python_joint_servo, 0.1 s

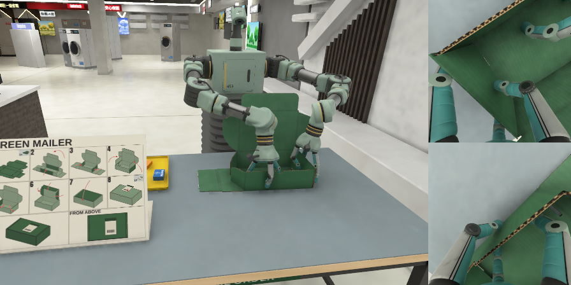R joints 83 10 -101 70 -132 80 40, 633 -26 26, 30 2 -95, -95 -5 -30, 60, tips 0 -2 144, 35 33 145, -58 28 146. L joints 82 31 -95 80 -109 84 -72, 560 133 44, -3 -24 -97, -9 -97 24, 94, tips 0 -3 139, 75 -40 146, -65 -41 150. Torso joints 326. Base. Camera 1437 -387 553, -90 18 -39, 19 98 2
right.servo_j([1.445, 0.177, -1.754, 1.220, -2.295, 1.393, 0.702])
right.gripper.move(0.060)
right.move_thumb(0.000, -0.002, 0.144)
right.move_index(0.035, 0.033, 0.145)
right.move_middle(-0.058, 0.028, 0.146)
left.servo_j([1.439, 0.540, -1.657, 1.400, -1.897, 1.469, -1.263])
left.gripper.move(0.094)
left.move_thumb(0.000, -0.003, 0.139)
left.move_index(0.075, -0.040, 0.146)
left.move_middle(-0.065, -0.041, 0.150)
torso.move(0.326)
base.move(0.000, 0.000, 0.000)

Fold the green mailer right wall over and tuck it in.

right.servo_j([1.421, 0.180, -1.763, 1.230, -2.321, 1.368, 0.727])
right.gripper.move(0.066)
right.move_thumb(0.000, 0.008, 0.138)
right.move_index(0.036, 0.031, 0.147)
right.move_middle(-0.057, 0.033, 0.147)
left.servo_j([1.441, 0.530, -1.662, 1.384, -1.900, 1.471, -1.269])
left.gripper.move(0.090)
left.move_thumb(0.000, 0.011, 0.147)
left.move_index(0.067, -0.038, 0.147)
left.move_middle(-0.067, -0.039, 0.146)
